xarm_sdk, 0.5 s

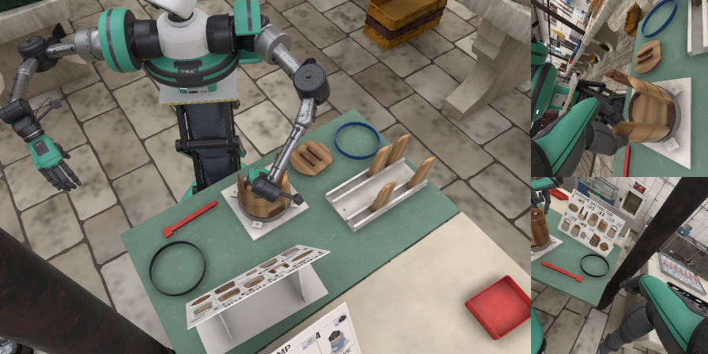R 371 -369 300, -7 15 -99, 91 42 0, 96, tips 15 -12 123, 21 106 124, 4 106 125, -13 107 122, -28 104 102. L 432 196 191, -6 -33 -94, 97 -24 3, 9, tips 16 -35 125, 24 -59 126, 7 -60 125, -10 -43 56, -22 -42 51. Base. Camera 1087 218 1287, -54 0 -84, 6 100 -3
right.set_servo_cartesian([371.4, -369.1, 299.7, 179.8, -9.7, 115.1])
right.set_gripper_position(850)
right.move_thumb(14.9, -12.1, 123.1)
right.move_index(21.1, 105.7, 124.2)
right.move_middle(4.0, 106.3, 125.3)
right.move_ring(-12.5, 106.7, 121.6)
right.move_little(-28.2, 104.4, 102.2)
left.set_servo_cartesian([431.9, 196.1, 190.7, 178.4, 19.6, 75.8])
left.set_gripper_position(79)
left.move_thumb(15.6, -35.2, 125.0)
left.move_index(24.0, -58.6, 126.2)
left.move_middle(6.6, -59.6, 125.3)
left.move_ring(-10.3, -43.0, 55.9)
left.move_little(-22.1, -42.3, 50.7)
base.move(0.0, 0.0, 0.0)

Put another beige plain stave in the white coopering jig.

right.set_servo_cartesian([371.2, -369.1, 299.7, 179.8, -9.7, 115.1])
right.move_thumb(14.9, -12.0, 123.1)
left.set_servo_cartesian([430.7, 196.2, 178.6, 178.8, 19.4, 75.4])
left.set_gripper_position(0)
left.move_thumb(18.1, -50.1, 120.0)
left.move_index(22.9, -50.0, 123.8)
left.move_middle(6.1, -53.5, 122.7)
left.move_ring(-10.6, -42.5, 55.7)
left.move_little(-21.7, -42.2, 50.6)
base.move(0.0, -0.1, 0.0)
